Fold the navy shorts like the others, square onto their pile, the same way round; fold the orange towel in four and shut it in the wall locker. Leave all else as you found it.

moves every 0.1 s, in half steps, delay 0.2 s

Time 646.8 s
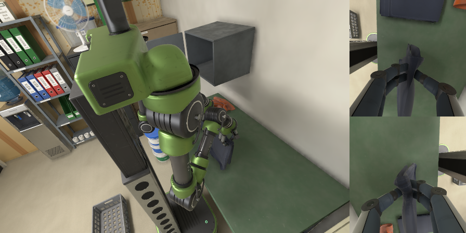C539 R542672392500600501406500466004t500487642i512508646m488507646e482654322 L523672440500600500591500540005t500516643i512495645m488494645e429653434

R498448499e500448500 L497446500e500448500
R498448499e498448499 L497448500e498448499
R498456499e498446496 L497456500e496446499
R498470499e496456495 L498470499e493456500
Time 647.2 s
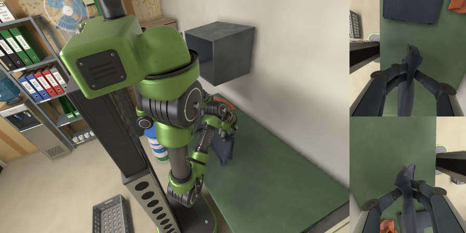C539 R542665392500600501406500466004t500487642i512508646m488507646e482647322 L523665440500600500591500540005t500516643i512495645m488494645e429646434

hold
hold
hold
hold
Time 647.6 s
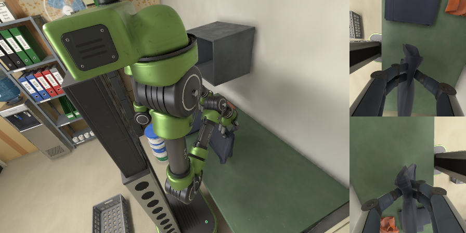C539 R542659392500600501406500466004t500487642i512508646m488507646e481639321 L523659440500600500591500540005t500516643i512495645m488494645e428638434

hold
hold
hold
hold
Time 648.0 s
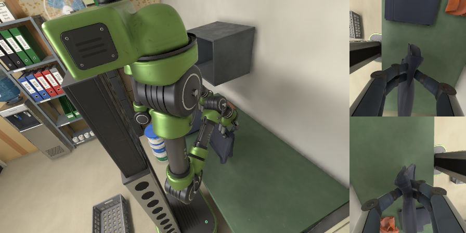C539 R542659392500600501406500466004t500487642i512508646m488507646e481640321 L523659440500600500591500540005t500516643i512495645m488494645e428639434

hold
hold
hold
hold
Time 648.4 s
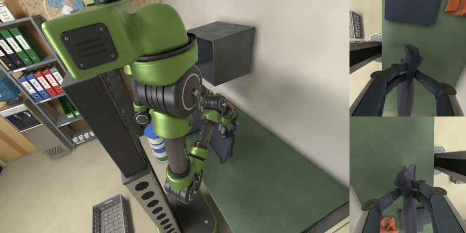C539 R542659392500600501406500466004t500487642i512508646m488507646e481640321 L523659440500600500591500540005t500516643i512495645m488494645e428639434

hold
hold
hold
hold
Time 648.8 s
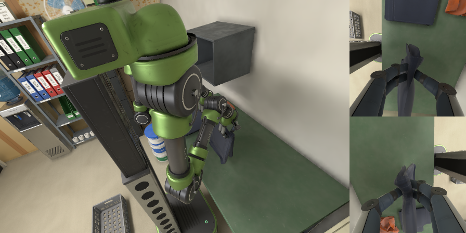C539 R542659392500600501406500466004t500487642i512508646m488507646e481640321 L523659440500600500591500540005t500516643i512495645m488494645e428639434

hold
hold
hold
hold
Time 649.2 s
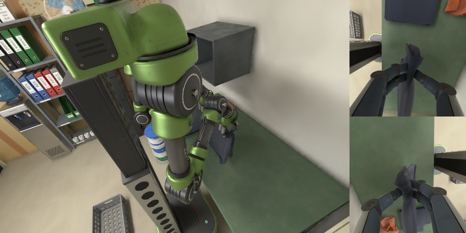C539 R542659392500600501406500466004t500487642i512508646m488507646e481640321 L523659440500600500591500540005t500516643i512495645m488494645e428639434

hold
hold
hold
hold
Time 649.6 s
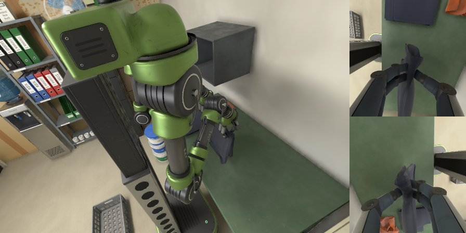C539 R542659392500600501406500466004t500487642i512508646m488507646e481640321 L523659440500600500591500540005t500516643i512495645m488494645e428639434

hold
hold
B499503500
B497509500
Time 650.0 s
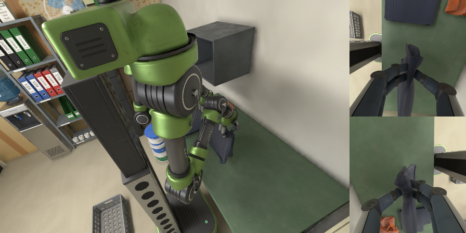C539 R542659392500600501406500466004t500487642i512508646m488507646e481640321 L523659440500600500591500540005t500516643i512495645m488494645e428639434

B494518500
R493496502 B491528499
B488537499
B486545499
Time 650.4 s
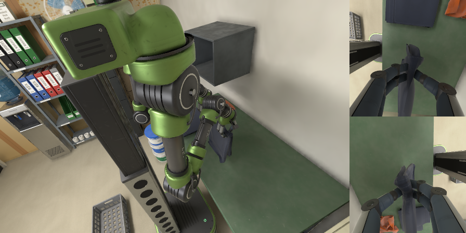C539 R538659396499600501406500466004t500487642i512508646m488507646e477640326 L519659444500600501592500540005t500516643i512495645m488494645e423639440

B484551499
B482557499
B480561499
B479564499
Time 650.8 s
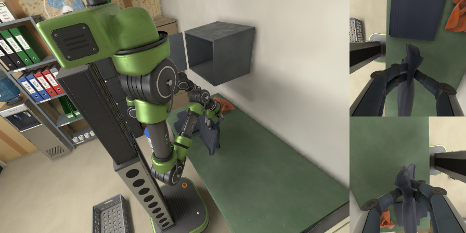C539 R523659414500600501406500466004t500487642i512508646m488507646e462640343 L504659462500600500592500540005t500516643i512495645m488494645e409639457

B478566498
B478567498
B479567499
B479565499
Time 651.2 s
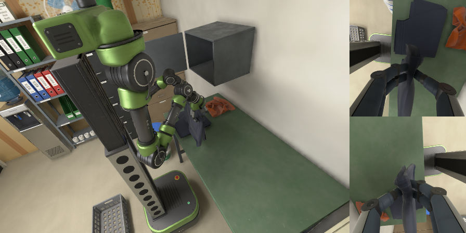C539 R507659433500600501406500467004t500487642i512508646m488507646e448639359 L488659480500600500592500540005t500516643i512495645m488494645e395639473

B480561499
B482556499
B484550499
B486544499
